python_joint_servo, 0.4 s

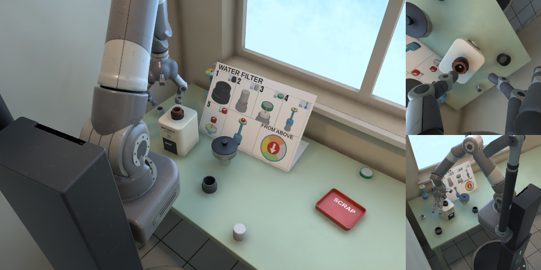R joints -7 34 20 111 -28 44 -96, 524 199 230, 0 0 -100, -52 86 1, 67, tips 0 -46 176, 30 125 157, 0 44 178, -30 123 159. Torso joints 886. Base. Camera -315 -423 993, 64 36 -68, 46 -89 -4
arm.servo_j([-0.120, 0.585, 0.342, 1.944, -0.496, 0.770, -1.671])
arm.gripper.move(0.067)
arm.move_thumb(0.000, -0.046, 0.176)
arm.move_index(0.030, 0.125, 0.157)
arm.move_middle(0.000, 0.044, 0.178)
arm.move_ring(-0.030, 0.123, 0.159)
torso.move(0.886)
base.move(0.000, 0.000, 0.000)

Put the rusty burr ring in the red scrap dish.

arm.servo_j([-0.054, 0.593, 0.335, 1.930, -0.501, 0.779, -1.743])
arm.gripper.move(0.068)
arm.move_thumb(0.000, -0.047, 0.176)
arm.move_ring(-0.030, 0.125, 0.156)
